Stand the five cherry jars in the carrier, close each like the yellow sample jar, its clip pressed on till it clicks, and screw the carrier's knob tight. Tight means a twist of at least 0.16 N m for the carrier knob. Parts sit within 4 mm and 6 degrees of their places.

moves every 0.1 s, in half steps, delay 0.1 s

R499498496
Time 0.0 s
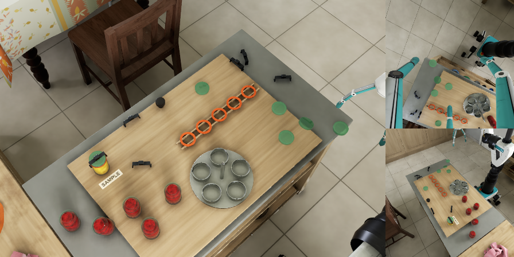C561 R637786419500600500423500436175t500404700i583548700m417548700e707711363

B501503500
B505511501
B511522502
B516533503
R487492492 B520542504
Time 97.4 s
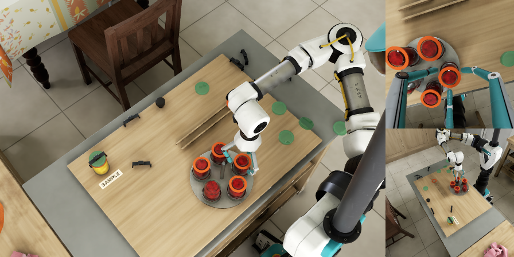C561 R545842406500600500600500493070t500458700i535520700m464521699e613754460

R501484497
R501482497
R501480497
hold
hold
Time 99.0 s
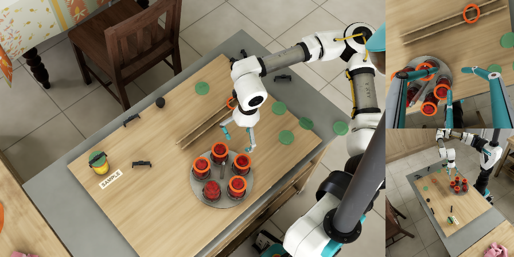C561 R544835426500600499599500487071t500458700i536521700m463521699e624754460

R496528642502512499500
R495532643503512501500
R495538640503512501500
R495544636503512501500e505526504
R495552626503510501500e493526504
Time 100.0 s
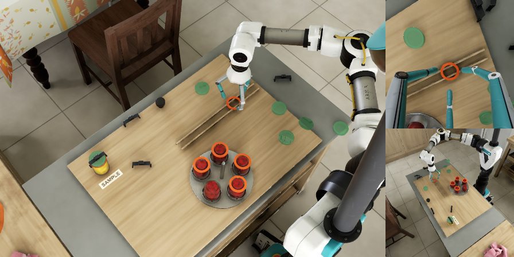C561 R542852476500600499596499473071t500458700i536521700m463521699e629764462

hold
hold
hold
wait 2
R499512496
R498526494
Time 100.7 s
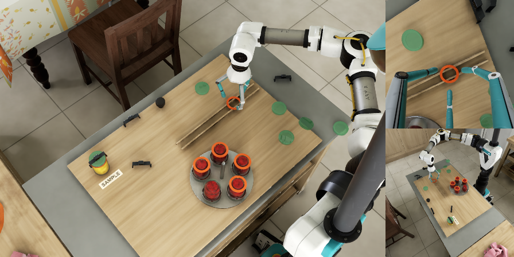C561 R542853477500600500596500473071t500458700i536521700m463521699e629765462

R498540494
R499540496502500499500
R499528496
hold
hold
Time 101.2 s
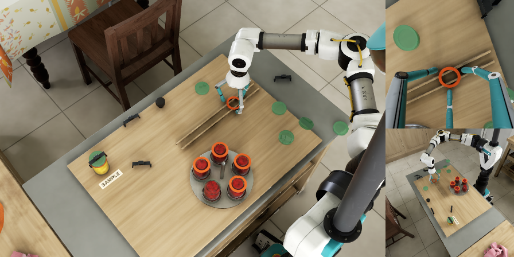C561 R542860476500600500596500473071t500458700i536521700m463521699e628768462

R501500497
hold
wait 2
Rt500503500i497498500m503499500
Rt500505500i495497500m504498500
Rt500505500m504498500
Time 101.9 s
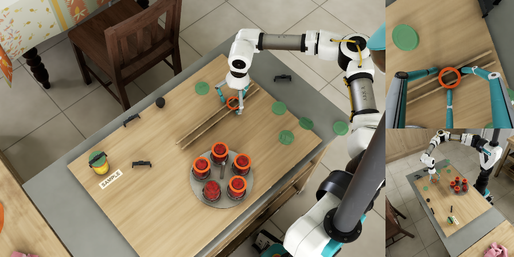C561 R542860476500600500596500473070t500458700i536521700m464521699e628768462

Rt500504500i497498500m504498500
Rt500502500i498499500m502499500
Rt500502500
R499494498m501499500
R496484498
R491470494500498500500
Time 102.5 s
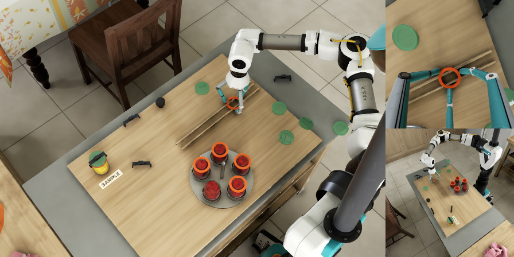C561 R542860476500600500596500473059t500465700i531518700m469518699e628768462

R473450482500492500500
R455432465500486500500
R441420441500480500500e455466497
R438416419500478500500e451460495
R442420402500476500500e450462493
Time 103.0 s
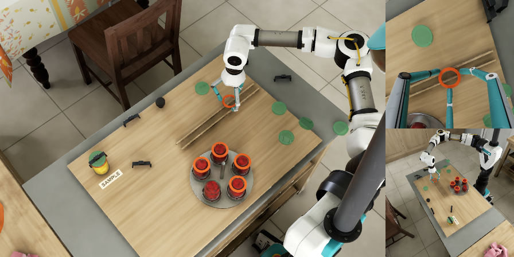C561 R536851472500600500598500479058t500465700i531518700m469518699e623764462

R448424393500476500500e453460491
R452430385500474500500e453468491
R456436380500474500500e449468488
R458442376500476500500e448468487
R463446373500476500500
